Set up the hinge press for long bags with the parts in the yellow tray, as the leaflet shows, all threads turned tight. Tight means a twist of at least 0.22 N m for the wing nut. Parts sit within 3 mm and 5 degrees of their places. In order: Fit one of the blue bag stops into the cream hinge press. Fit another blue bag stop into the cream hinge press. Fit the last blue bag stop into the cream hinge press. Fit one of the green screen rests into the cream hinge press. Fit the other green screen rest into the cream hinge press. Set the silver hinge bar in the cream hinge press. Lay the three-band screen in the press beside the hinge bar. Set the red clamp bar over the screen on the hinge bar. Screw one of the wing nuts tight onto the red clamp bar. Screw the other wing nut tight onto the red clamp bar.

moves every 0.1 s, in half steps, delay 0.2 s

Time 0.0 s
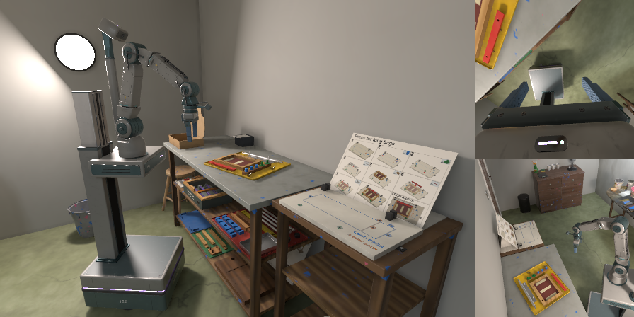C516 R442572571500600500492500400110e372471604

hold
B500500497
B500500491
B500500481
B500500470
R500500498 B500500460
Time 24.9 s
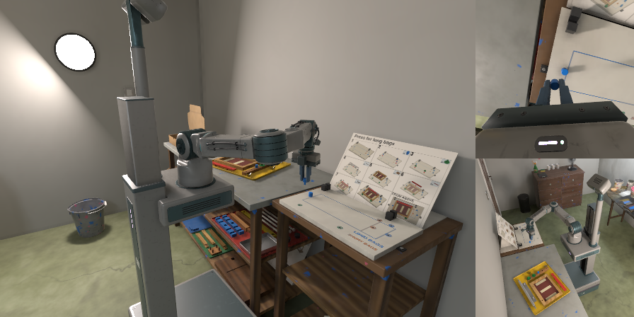C516 R572609520505600506575501433017e520550444

R570498388499510499500e483504484
R572500389499510499500e490506490
R575498389499510499500e503510500
R573500387499510499500e509510505
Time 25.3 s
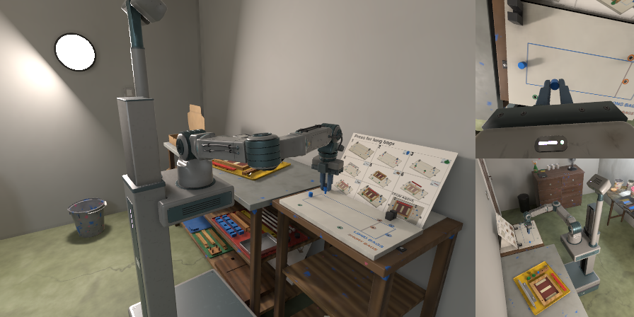C516 R587609496505600506569501428017e515551438

R572500389499510499500e517504514
R572498389499512499500e526506522
R573500390499512499500e538510533
R573506393499512499500e544514544
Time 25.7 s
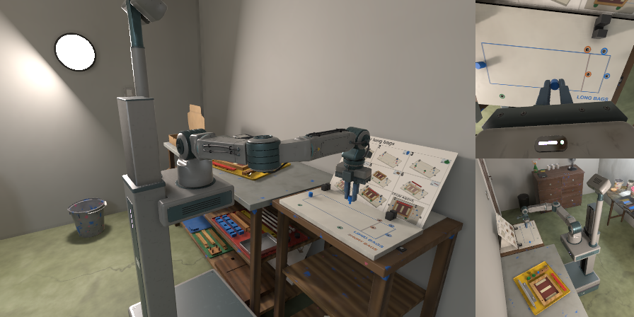C516 R602609472506600506564501423017e516553439

R569514400499510499500
R550526426499506499500
R531534458
R514526483
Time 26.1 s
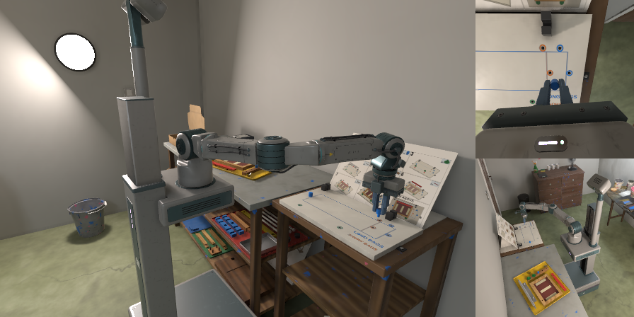C516 R617611449506600505557501418017e525555448

R506510497
hold
hold
hold
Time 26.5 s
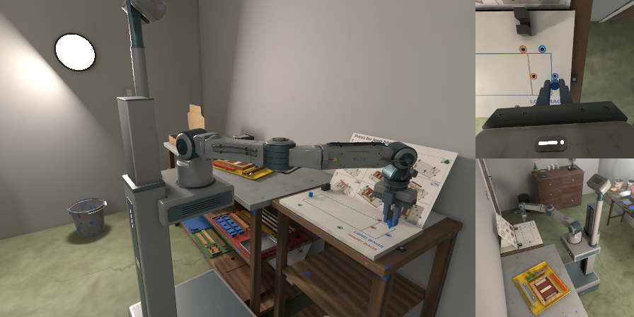C516 R621616443506600504557500418017e530558453

hold
R501498501
hold
hold
hold
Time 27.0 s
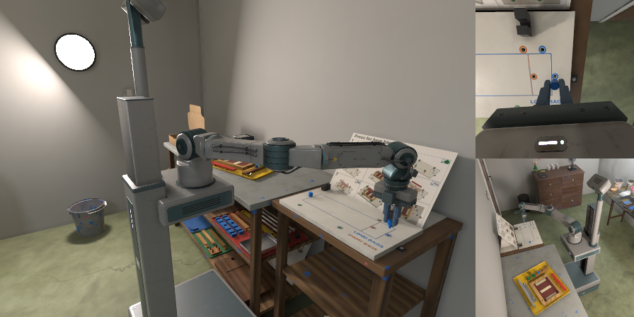C516 R621615444507600504557500418017e530558454

R501522501
R501542501
R500542500
R500526500
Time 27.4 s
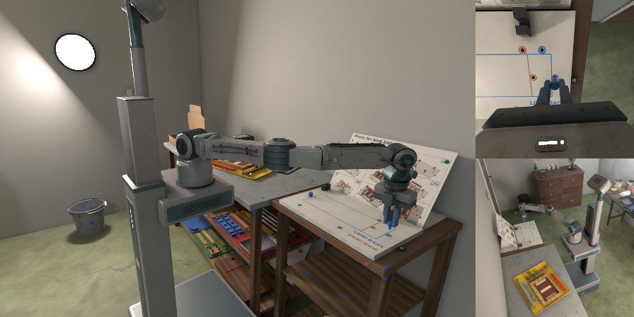C516 R621618444506600504557500418017e530559454

R500522500
R500526500
R500520500
hold
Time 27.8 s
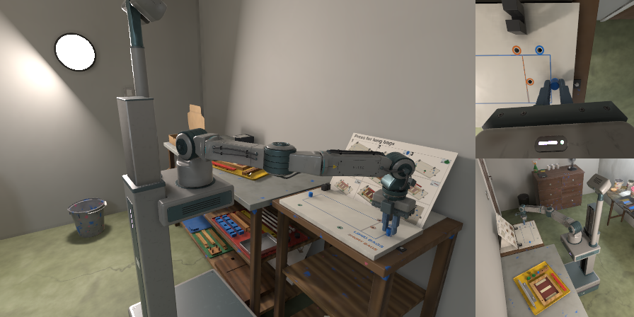C516 R621625444506600504557500418017e530562454

hold
R500506500500500500514
hold
hold
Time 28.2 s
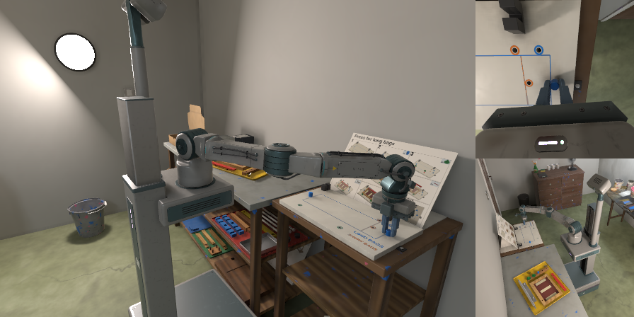C516 R621626444507600504557500418017e530563454

hold
R500486500
R500464500
R491442519e487478482
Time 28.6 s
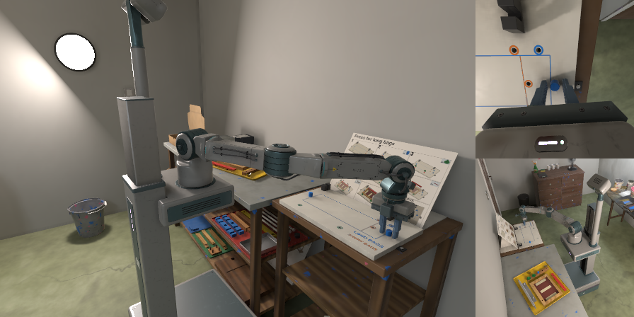C516 R621626444507600504557500418031e530563454

R472434550
R453446579501500499503
R439470602e447478445
R433492615e458490457
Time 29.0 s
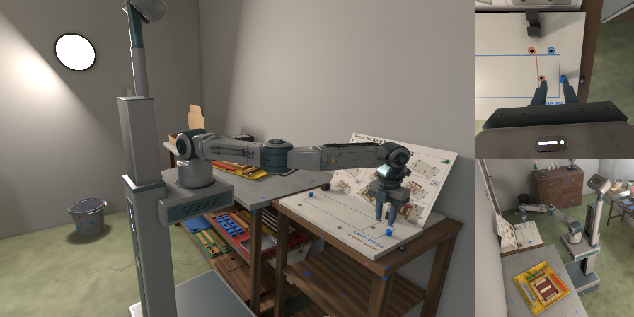C516 R618615450507600504557500418031e527559450

R433502621e471492473
R431502619503500500500e481492482
R431502619e490496490
R433502618e499494499
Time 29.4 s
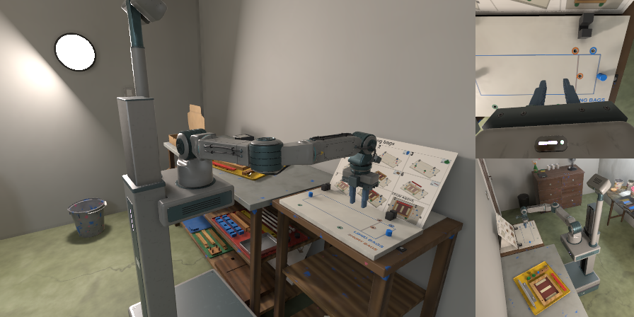C516 R604613474508600505557499418034e518555440

R434502619503500500500e507494507
R433502621e512490514
R431502619501500499500e519490521
R433502618e528492529
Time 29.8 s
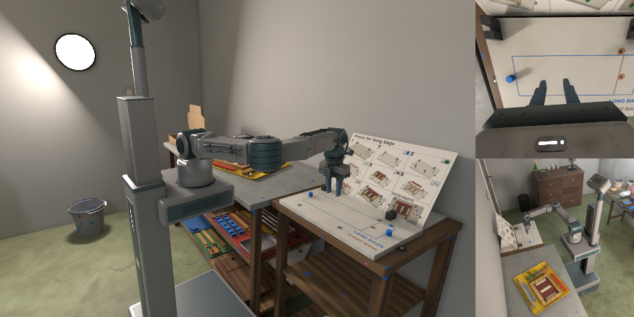C516 R591613499509599506556500417034e517553440

R434500619503500500500e532492533
R434502619503500500500e538496541
R433500618e543494551
R434500617501500499500e546492559
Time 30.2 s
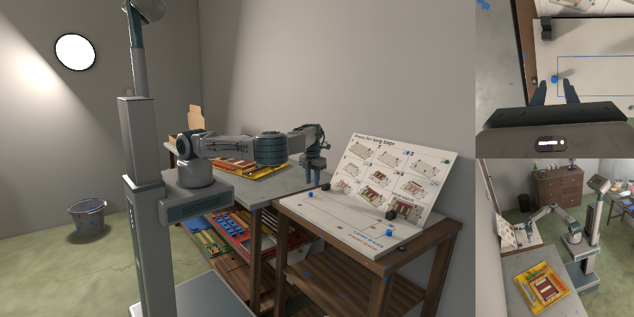C516 R577613524510599506556500417034e522551445

R434500617e549492571
R436500618503500500500e549490579
R434500619e549494588
R433500618503500500500e547496596
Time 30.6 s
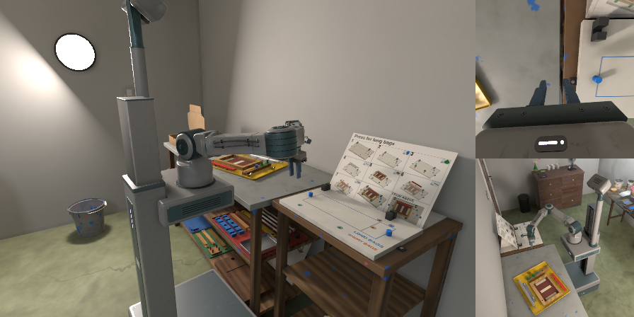C516 R563613548511599507556499417034e531549458

R434500617e543496603
R434500617501498499500e537496612
R436500618501498499500e530494619
R436500618501500499500e523498624
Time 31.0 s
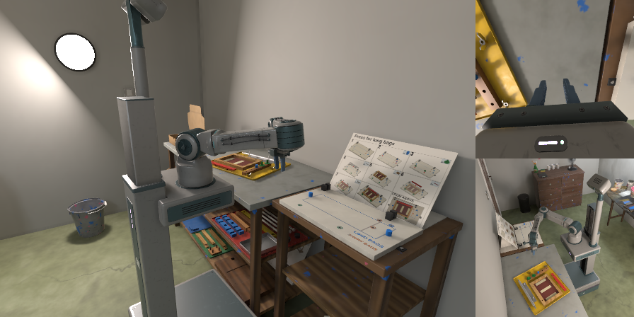C516 R549613573511599508556500417034e541548478

R434498617e516502623
R434500617503500500500e505498629
R434502617504500498500e497500626
R444506601e492506608
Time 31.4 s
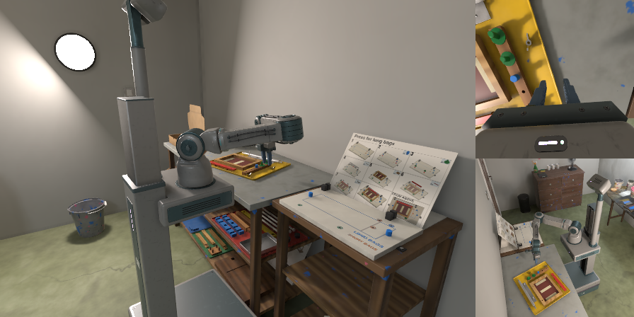C516 R535613598512599508556500417034e547547504

R460514572e491512579
R479514540e494512544
R491508516
hold
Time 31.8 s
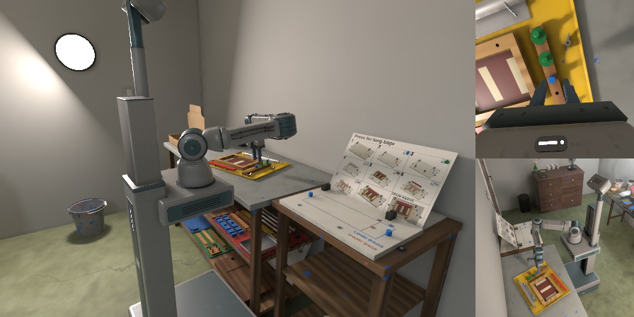C516 R525615617513599509556500417034e545548527

hold
hold
hold
hold
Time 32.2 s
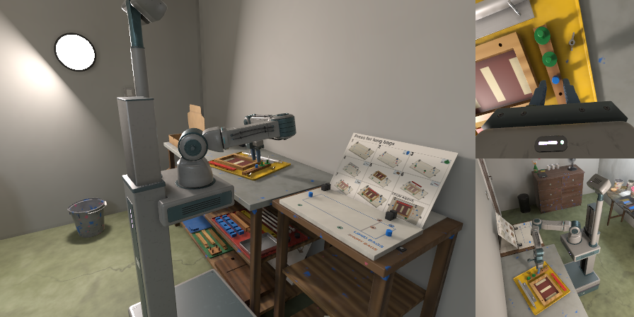C516 R524615618513599509556501417034e545549529

R500500497
hold
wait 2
R500516500
R499532499
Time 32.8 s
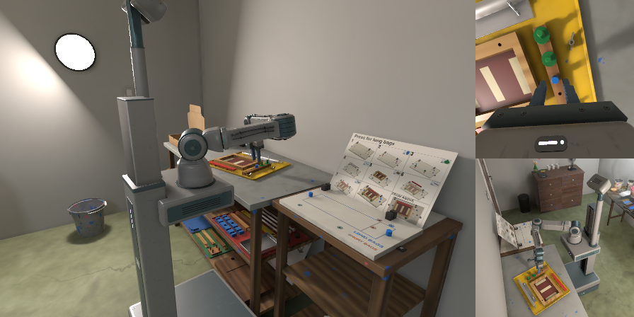C516 R524615617513599509556501417034e545549529

R499540499
R500536500
R501524499
R501514499500500500467e500512503
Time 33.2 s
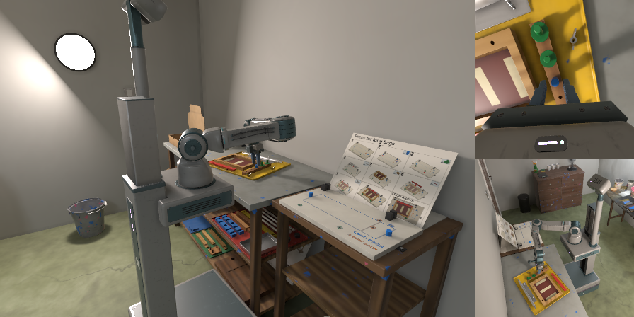C516 R524622617513599509556501417034e545551529

Re501510499
hold
hold
R500498500
